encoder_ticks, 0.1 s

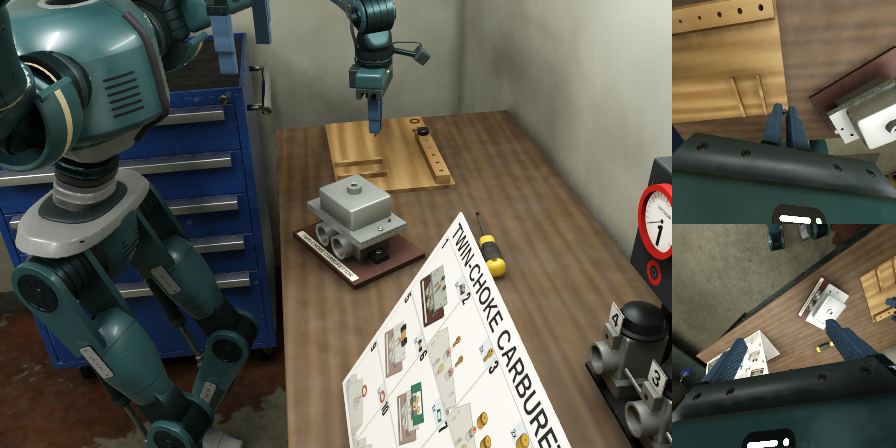R joints 148 31 -116 92 -42 98 -127, 390 -148 411, 0 0 -100, 0 100 0, 110. L joints 104 43 -103 97 -81 86 54, 479 200 155, -1 1 -100, 1 -100 -2, 8. Torso joints 418. Base. Camera 738 -925 674, -25 80 -54, 96 26 -5
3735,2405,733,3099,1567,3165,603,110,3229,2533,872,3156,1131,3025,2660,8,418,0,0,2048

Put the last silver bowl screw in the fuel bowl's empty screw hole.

3735,2405,733,3100,1567,3165,603,110,3236,2498,881,3177,1141,3020,2825,0,418,0,0,2048
